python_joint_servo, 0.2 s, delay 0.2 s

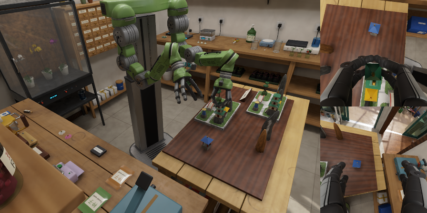R joints -11 -9 56 95 122 123 -149, 587 -163 300, 69 -13 -71, 20 -91 36, 126, tips 18 -74 147, 18 74 147, -18 74 147, -18 -74 147. L joints -8 4 75 28 59 -116 73, 606 39 183, 17 -37 -91, -92 -39 -1, 0, tips 18 7 144, 18 -6 144, -18 -18 146, -18 17 146. Torso joints 789. Base. Camera 1168 -742 793, -69 48 -55, 60 80 -5
right.servo_j([-0.198, -0.161, 0.985, 1.655, 2.134, 2.140, -2.607])
right.gripper.move(0.126)
right.move_thumb(0.018, -0.074, 0.147)
right.move_index(0.018, 0.074, 0.147)
right.move_middle(-0.018, 0.074, 0.147)
right.move_ring(-0.018, -0.074, 0.147)
left.servo_j([-0.135, 0.077, 1.317, 0.494, 1.028, -2.026, 1.282])
left.gripper.move(0.000)
left.move_thumb(0.018, 0.007, 0.144)
left.move_index(0.018, -0.006, 0.144)
left.move_middle(-0.018, -0.018, 0.146)
left.move_ring(-0.018, 0.017, 0.146)
torso.move(0.789)
base.move(0.000, 0.000, 0.000)

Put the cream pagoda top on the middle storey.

right.servo_j([-0.198, -0.160, 0.984, 1.653, 2.134, 2.139, -2.606])
left.servo_j([-0.059, 0.005, 1.408, 0.490, 1.134, -2.152, 1.212])
left.move_thumb(0.018, 0.006, 0.144)
left.move_index(0.018, -0.003, 0.143)
left.move_middle(-0.018, -0.009, 0.144)
left.move_ring(-0.018, 0.007, 0.144)
